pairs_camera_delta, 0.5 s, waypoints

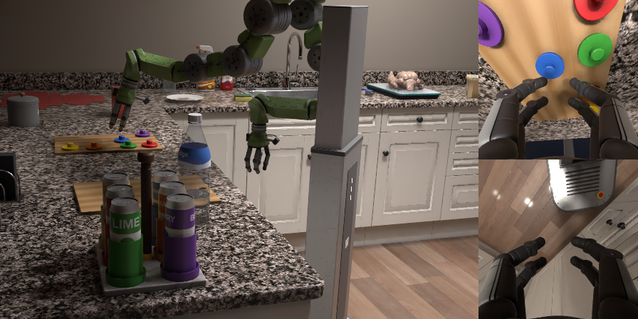R 72 34 2413, -3 96 27, -50 21 -84, 40, tips 18 -28 147, 18 28 146, -18 28 146, -18 -28 146. L -455 -128 2262, -32 92 22, 7 25 -96, 34, tips 18 25 146, 18 -25 146, -18 -25 147, -18 25 147. Base. Camera 1471, 3 -96 -26

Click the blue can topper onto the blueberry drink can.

R: position x=+0 y=+0 z=-1 rotation rx=-0.1 ry=+0.0 rz=+0.0 grip=+1 thumb thumb_x=+0 thumb_y=+0 thumb_z=+0 index index_x=+0 index_y=+0 index_z=+0 middle middle_x=+0 middle_y=+0 middle_z=+0 ring ring_x=+0 ring_y=+0 ring_z=+0 | L: position x=-2 y=+6 z=+23 rotation rx=+0.4 ry=+1.5 rz=+0.4 grip=+1 thumb thumb_x=+0 thumb_y=+0 thumb_z=+0 index index_x=+0 index_y=+0 index_z=+0 middle middle_x=+0 middle_y=+0 middle_z=+0 ring ring_x=+0 ring_y=+0 ring_z=+0 | base forward=+0 left=+0 turn_left=+0.0
